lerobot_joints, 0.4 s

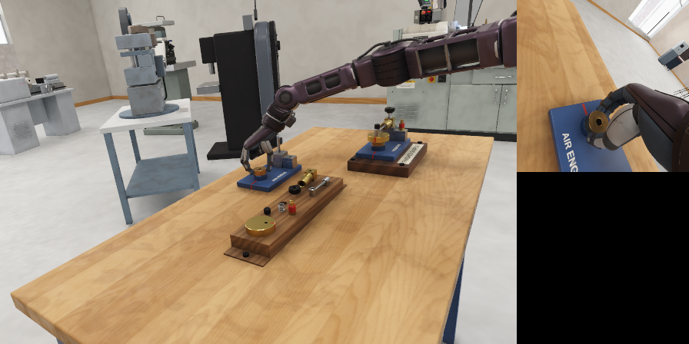R joints 80 41 -98 41 110 -41 -19, 657 -341 45, -3 4 -100, 98 20 -2, 33, tips 13 15 105, 20 60 106, 5 59 106, -8 36 47, -18 35 43. Torso joints 677. Camera 504 569 379, 16 -92 -35, -99 -13 -10
{"j1.pos": 80.1, "j2.pos": 41.4, "j3.pos": -98.2, "j4.pos": 40.8, "j5.pos": 110.3, "j6.pos": -40.7, "j7.pos": -19.2, "grip.pos": 41, "thumb_x.pos": 13.0, "thumb_y.pos": 14.6, "thumb_z.pos": 104.7, "index_x.pos": 20.1, "index_y.pos": 60.3, "index_z.pos": 105.7, "middle_x.pos": 5.4, "middle_y.pos": 59.4, "middle_z.pos": 105.7, "ring_x.pos": -8.1, "ring_y.pos": 35.7, "ring_z.pos": 47.5, "little_x.pos": -18.1, "little_y.pos": 34.9, "little_z.pos": 42.8, "t1.pos": 677.2}

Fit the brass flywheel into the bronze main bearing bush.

{"j1.pos": 85.8, "j2.pos": 43.5, "j3.pos": -104.6, "j4.pos": 51.2, "j5.pos": 109.7, "j6.pos": -39.3, "j7.pos": -14.2, "grip.pos": 87, "thumb_x.pos": 13.0, "thumb_y.pos": -2.2, "thumb_z.pos": 104.5, "index_x.pos": 20.0, "index_y.pos": 81.0, "index_z.pos": 105.5, "middle_x.pos": 5.4, "middle_y.pos": 81.2, "middle_z.pos": 105.5, "ring_x.pos": -8.1, "ring_y.pos": 34.7, "ring_z.pos": 51.1, "little_x.pos": -18.1, "little_y.pos": 33.1, "little_z.pos": 46.9, "t1.pos": 677.1}
